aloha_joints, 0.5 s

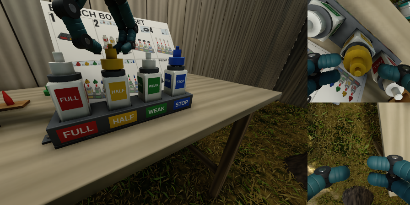R joints 106 91 -40 125 122 -109 49, 359 -260 254, 1 1 -100, 94 34 1, 20, tips 0 -19 129, 12 18 131, -12 18 131. L joints 129 60 -84 118 -71 83 -118, 409 78 143, -1 0 -100, -92 39 1, 44, tips 0 31 129, 12 -28 130, -12 -30 130. Torso joints 389. Base. Head 0 25. Camera 189 0 147, 91 0 -42, 0 -100 0
[2.247, 1.039, -1.460, 2.062, -1.247, 1.454, -2.054, 0.35, 0.000, 0.031, 0.129, 0.012, -0.028, 0.130, -0.012, -0.030, 0.130, 1.856, 1.581, -0.706, 2.187, 2.121, -1.909, 0.857, 0.16, 0.000, -0.019, 0.129, 0.012, 0.018, 0.131, -0.012, 0.018, 0.131, 0.389, 0.000, 0.000, 0.000, -0.001, 0.428]

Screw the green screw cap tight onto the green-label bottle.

[2.305, 1.319, -1.475, 2.081, -1.160, 1.549, -1.828, 0.19, 0.000, 0.017, 0.125, 0.012, -0.019, 0.127, -0.012, -0.019, 0.127, 1.857, 1.581, -0.705, 2.186, 2.121, -1.909, 0.856, 0.16, 0.000, -0.019, 0.130, 0.012, 0.018, 0.131, -0.012, 0.018, 0.131, 0.389, 0.000, 0.000, 0.000, -0.001, 0.429]
